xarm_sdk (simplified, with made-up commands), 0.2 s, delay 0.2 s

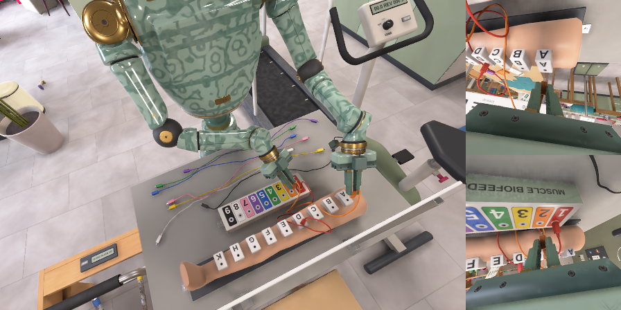R 470 106 98, 71 29 -64, -38 93 0, 11. L 596 230 177, 66 -25 -70, 34 94 -1, 11. Base. Camera 716 -163 825, -52 15 -84, 40 91 -9
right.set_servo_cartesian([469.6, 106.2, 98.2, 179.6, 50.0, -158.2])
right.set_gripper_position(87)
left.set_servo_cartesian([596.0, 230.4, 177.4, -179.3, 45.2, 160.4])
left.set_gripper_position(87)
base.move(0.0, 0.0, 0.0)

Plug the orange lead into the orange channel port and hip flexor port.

right.set_servo_cartesian([469.8, 105.7, 76.4, 179.7, 50.0, -158.2])
right.set_gripper_position(2)
left.set_servo_cartesian([594.7, 228.7, 157.4, -179.3, 45.2, 160.3])
left.set_gripper_position(2)
base.move(0.1, 0.0, 0.0)
